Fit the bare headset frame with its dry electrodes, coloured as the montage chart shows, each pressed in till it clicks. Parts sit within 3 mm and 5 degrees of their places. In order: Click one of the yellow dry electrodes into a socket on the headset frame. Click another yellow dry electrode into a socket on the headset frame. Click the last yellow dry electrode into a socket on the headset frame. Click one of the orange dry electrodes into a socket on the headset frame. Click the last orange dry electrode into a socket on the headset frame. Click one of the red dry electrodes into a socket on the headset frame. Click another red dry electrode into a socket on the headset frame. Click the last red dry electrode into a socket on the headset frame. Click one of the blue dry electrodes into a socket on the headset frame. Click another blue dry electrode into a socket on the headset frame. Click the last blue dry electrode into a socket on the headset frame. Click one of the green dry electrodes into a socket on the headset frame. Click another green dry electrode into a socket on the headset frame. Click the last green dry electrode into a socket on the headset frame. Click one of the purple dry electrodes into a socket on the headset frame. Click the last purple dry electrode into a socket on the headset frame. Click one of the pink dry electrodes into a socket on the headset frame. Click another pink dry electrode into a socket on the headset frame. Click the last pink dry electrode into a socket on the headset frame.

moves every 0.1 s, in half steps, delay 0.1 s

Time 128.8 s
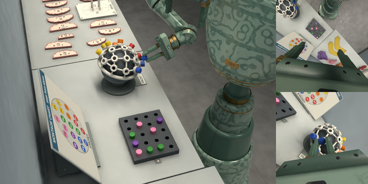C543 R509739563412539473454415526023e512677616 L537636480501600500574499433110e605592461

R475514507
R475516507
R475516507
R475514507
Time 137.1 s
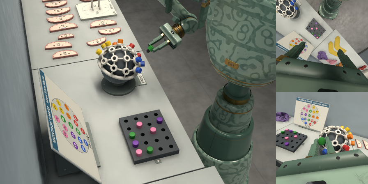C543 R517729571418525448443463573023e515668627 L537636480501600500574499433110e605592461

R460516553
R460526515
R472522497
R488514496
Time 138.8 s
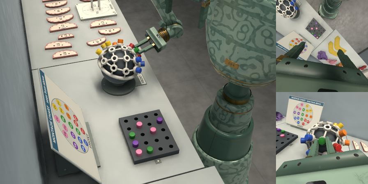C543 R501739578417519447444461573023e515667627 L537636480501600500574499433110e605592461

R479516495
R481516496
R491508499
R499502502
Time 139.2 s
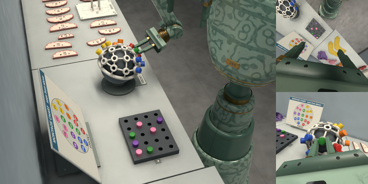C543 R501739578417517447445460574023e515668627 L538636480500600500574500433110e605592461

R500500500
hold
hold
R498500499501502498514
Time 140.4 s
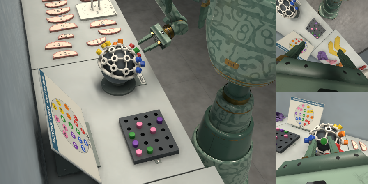C543 R508734578417521448444461573037e515665628 L536636480501600500574499433110e605592461

R533494420509496487500e491520479
R514510404510494483500
R504518397511492481500
R503524396513492478500
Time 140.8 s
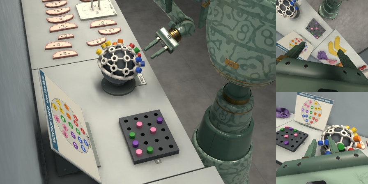C543 R514733560422533448438462569037e513669624 L537636480501600500574499433110e605592461

R502524394515490476500
R503526392513490475500
R503528392512490477500
R502528394512490477500
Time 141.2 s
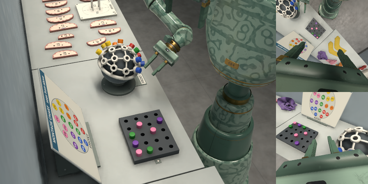C543 R514739537432551447428468561037e510675615 L537636480501600500574499433110e605592461

R504528395513490475500e479524426
R504530395513490475500
R503530396512490477500
R503532396510490475500
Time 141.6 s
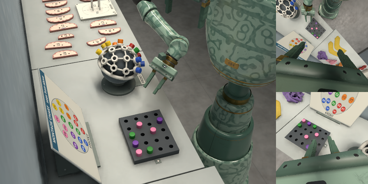C543 R514746513446567449419476553037e506682599 L536636480501600500574499433110e605592461

R503532396510490475500
R503534396510490475500
R502536398510490475500
R502534401509490477500
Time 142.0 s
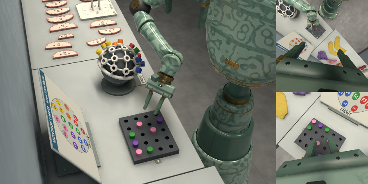C543 R515754490464579451412487545037e505685581 L536636480501600500574499433110e605592461

R503532404508490479500
R501534412504492483500
R500538424503496490500
R500542446502498494500
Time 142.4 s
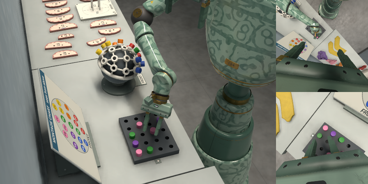C543 R515761469478586453408498539037e507685561 L536636479501600500574499433110e605592461

R500544473
R500538493
R500526503
R499512504
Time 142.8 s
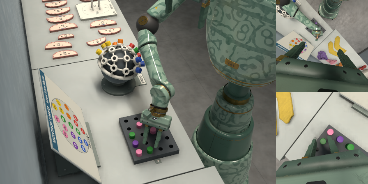C543 R515769463480586454408500539037e512688552 L536636479501600500574499433110e605592461

R500504503
hold
hold
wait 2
R501518498
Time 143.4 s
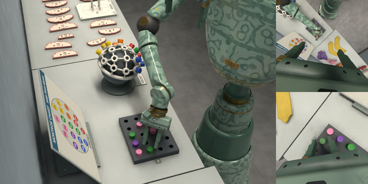C543 R515770464480586454408500539037e513688552 L536636480501600500574499433110e605592461

R501534498501500498500
R501532498
R502524501
hold
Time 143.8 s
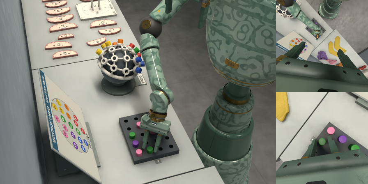C543 R515776463481587454408500539037e515690550 L536636479501600500574499433110e605592461

hold
R500500500
R500500500500500500475
hold
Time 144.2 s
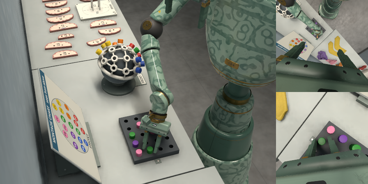C543 R515778464481587454408500539037e516691549 L536636480501600500574499433110e605592461

hold
hold
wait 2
R500478500
R500454500
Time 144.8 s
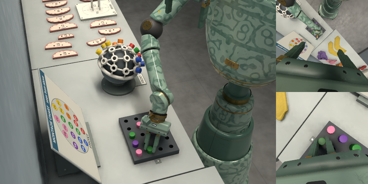C543 R515777464481587454408500539023e516691549 L536636479501600500574499433110e605592461

R498428506
R498412516499498502500
R494418540500496503500
R488434565499496504500
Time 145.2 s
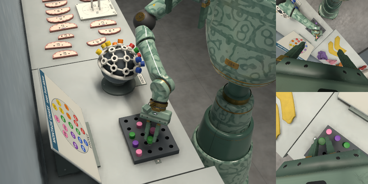C543 R514761466480586453407500538023e509685554 L536636479501600500574499433110e605592461

R487446584498494506500
R485450593498492506500
R483450596500490507500
R483450596499490509500
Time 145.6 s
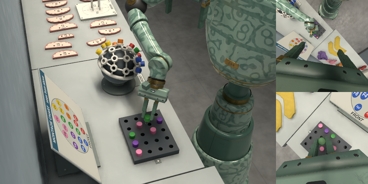C543 R511749484479585451406496533023e500678572 L536636480501600500574499433110e605592461

R483450596499490509500
R485452597499490509500
R485452597499490509500
R483452599499490509500
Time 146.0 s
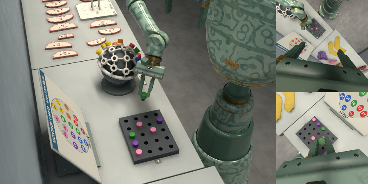C543 R508738505477582448404489526023e497667593 L536636480501600500574499433110e605592461

R483454599499490509500
R483456599499490509500
R483456599499490509500
R482456598499492509500
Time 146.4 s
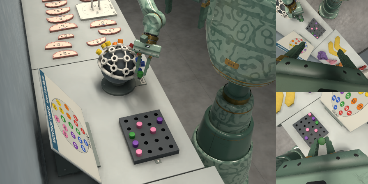C543 R504728526475580446403483519023e502653616 L536636480501600500574499433110e605592461

R483458596500492510500
R483460596501490508500
R483462593500490507500
R484466587500492507500e574424548
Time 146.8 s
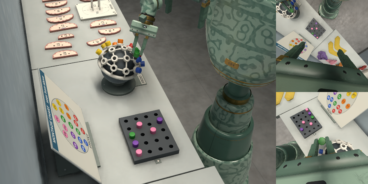C543 R500719548473579444404476512023e515634634 L536636480501600500574499433110e605592461

R483472586500494507500
R480480584498494506500
R476496581499496504500
R472514573499496504500
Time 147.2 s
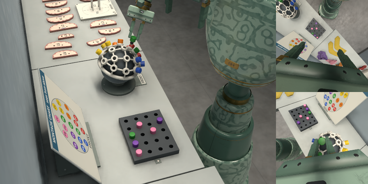C543 R496714566472577442405471508023e530619642 L537636480501600500574499433110e605592461

R475532546
R481540516
R488532499
R495516497
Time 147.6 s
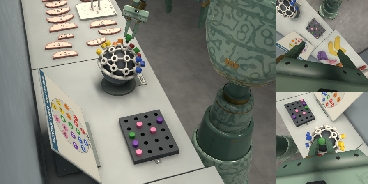C543 R492720575472576442405470506023e533621644 L536636480501600500574499433110e605592461

R498506499
hold
hold
hold
hold
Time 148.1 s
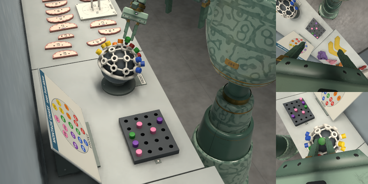C543 R491722575472577442405470506023e531623644 L536636480501600500574499433110e605592461

hold
R498508499
R494518498502500501500
R491524499
R490528497
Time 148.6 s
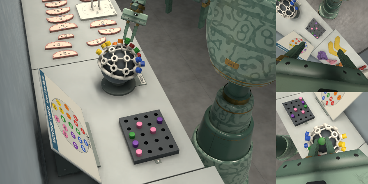C543 R490724574472577442405470506023e530625644 L537636480501600500574499433110e605592461

R491528496
R491528499
R491528499
R491528499
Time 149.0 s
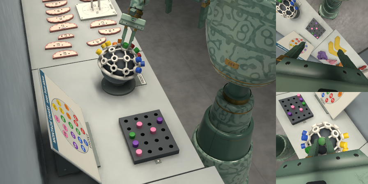C543 R488730574472577442405470506023e528631644 L537636480501600500574499433110e605592461

R490530497
R492526497
R496510499
R500500500
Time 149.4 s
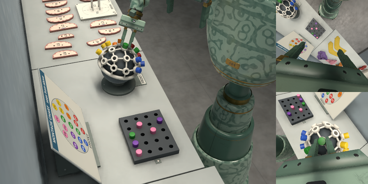C543 R488731574471576441405469506024e528633644 L537636480500600500574499433110e605592461

R500496500
hold
hold
hold
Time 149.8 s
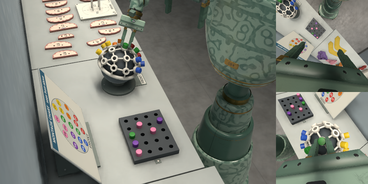C543 R488731574472577442405470506023e528632643 L536636480501600500574499433110e605592461

R500500500500500500500
hold
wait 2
R500500500500500500514
hold
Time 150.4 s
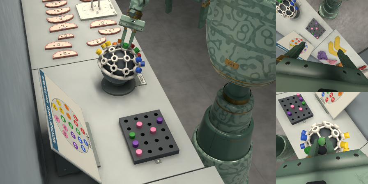C543 R488731574472577442405470506023e528632643 L537636480501600500574499433110e605592461

hold
hold
R503498500
R507484500
R510466503
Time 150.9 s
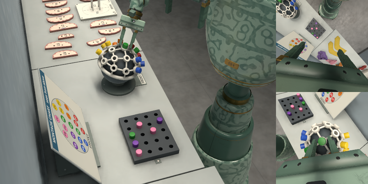C543 R488731574472577442405470506037e528632643 L536636480501600500574499433110e605592461

R519446494
R527434480501502498500
R526454450501504496500
R520486421499506494500
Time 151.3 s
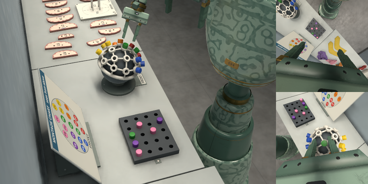C543 R492719571472577443405471507037e530622643 L537636480501600500574499433110e605592461

R513512406499508492500
R510526404500510490500
R509534405500510490500
R506540406500510490500
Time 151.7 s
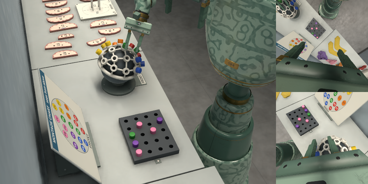C543 R495723550474579445404477513037e518629636 L536636480501600500574499433110e605592461

R505546407501510488500
R503548406503512490500
R503548409501512491500
R503548409501510491500e462570416
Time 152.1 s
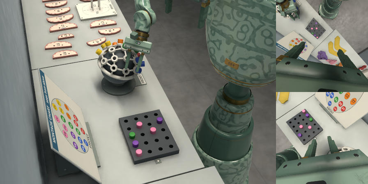C543 R496733530476581447403485522037e505648622 L536636480501600500574499433110e605592461

R505550410501510491500
R503552409501510491500
R504554412503512490500
R504554412503512490500
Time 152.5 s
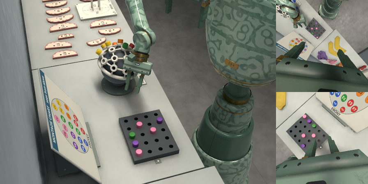C543 R496745510478584450405492529037e498663603 L536636480501600500574499433110e605592461

R504554412501510491500
R503556414501510491500
R503556421502508494500
R503558431501506496500
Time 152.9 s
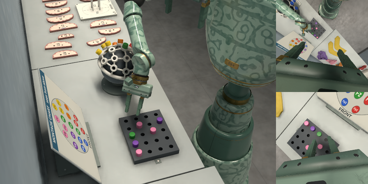C543 R497757491480586453407499536037e498675582 L536636480501600500574499433110e605592461

R501554454
R501550478500502500500
R501536496
R500520503
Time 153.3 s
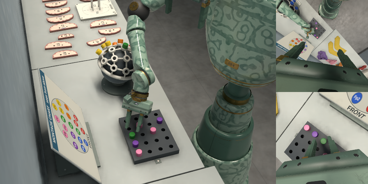C543 R497768482481587454408500539037e503682569 L536636479501600500574499433110e605592461

R499508502
hold
hold
hold
hold
